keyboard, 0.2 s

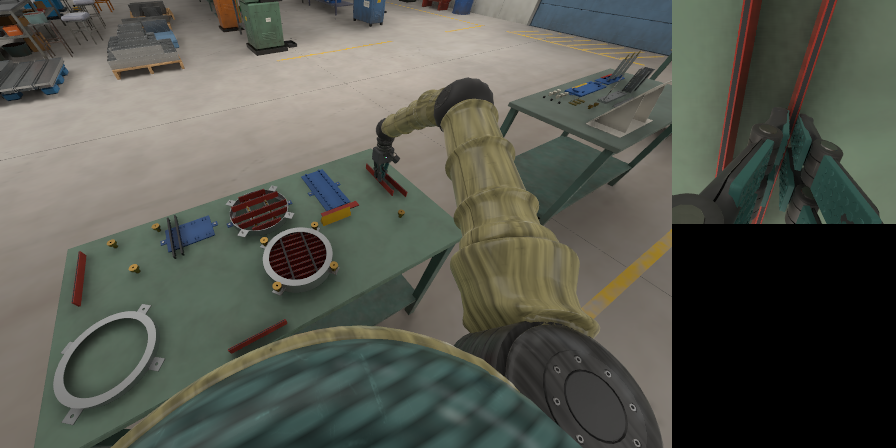R 206 738 940, 0 100 0, -90 0 -44, 5. Base. Camera 775, 0 76 65, 100 0 0

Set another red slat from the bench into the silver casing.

> a8 r16 s3 x5
